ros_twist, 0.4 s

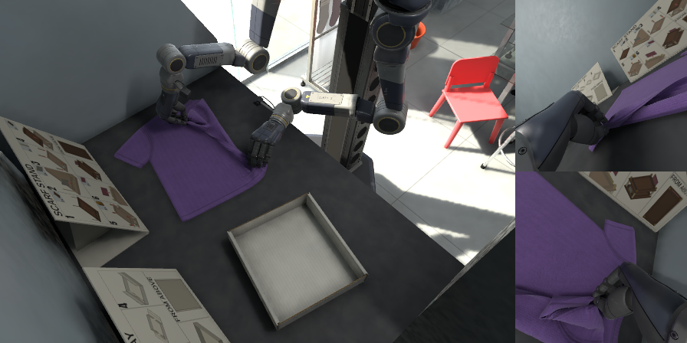R 499 -219 791, -39 7 -92, 90 -15 -40, 0, tips 15 39 122, 22 47 125, 4 46 125, -13 47 122, -27 49 110. L 429 61 784, 65 22 -73, -69 -23 -68, 0, tips 14 -38 125, 20 -53 126, 3 -51 126, -12 -47 122, -27 -49 110. Base. Camera 841 646 1738, -34 -47 -82, -77 64 -4

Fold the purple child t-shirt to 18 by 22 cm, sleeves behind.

right_twist: {linear: {x: 0.000, y: 0.000, z: 0.000}, angular: {x: 0.00, y: 0.00, z: 0.00}}
right_gripper: {position: 0.000}
right_thumb: {thumb_x: 0.000, thumb_y: 0.000, thumb_z: 0.000}
right_index: {index_x: 0.000, index_y: 0.000, index_z: 0.000}
right_middle: {middle_x: 0.000, middle_y: 0.000, middle_z: 0.000}
right_ring: {ring_x: 0.000, ring_y: 0.000, ring_z: 0.000}
right_little: {little_x: 0.000, little_y: 0.000, little_z: 0.000}
left_twist: {linear: {x: 0.007, y: 0.002, z: 0.035}, angular: {x: 0.00, y: 0.00, z: 0.00}}
left_gripper: {position: 0.000}
left_thumb: {thumb_x: 0.000, thumb_y: 0.000, thumb_z: 0.000}
left_index: {index_x: 0.000, index_y: 0.000, index_z: 0.000}
left_middle: {middle_x: 0.000, middle_y: 0.000, middle_z: 0.000}
left_ring: {ring_x: 0.000, ring_y: 0.000, ring_z: 0.000}
left_little: {little_x: 0.000, little_y: 0.000, little_z: 0.000}
cmd_vel: {linear: {x: 0.000, y: 0.000}, angular: {z: 0.000}}
